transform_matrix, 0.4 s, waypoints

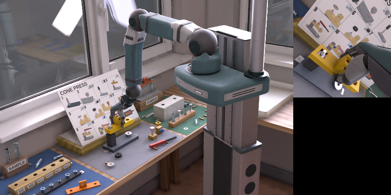R 226 -494 117, -3 0 -100, 33 -94 0, 34, tips 15 21 124, 24 70 126, 7 70 125. Base. Camera 992 1265 1070, -43 -81 -39, -87 49 -5
matrix: 0.944 0.328 -0.027 0.226 0.328 -0.945 -0.004 -0.494 -0.026 -0.005 -1.000 0.117; gripper: 0.034; thumb: 0.015 0.021 0.124; index: 0.024 0.070 0.126; middle: 0.007 0.070 0.125
base: 0.000 0.000 0.000

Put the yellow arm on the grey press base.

matrix: 0.945 0.327 -0.027 0.226 0.327 -0.945 -0.005 -0.493 -0.027 -0.004 -1.000 0.111; gripper: 0.019; thumb: 0.018 0.054 0.114; index: 0.022 0.052 0.120; middle: 0.006 0.055 0.120
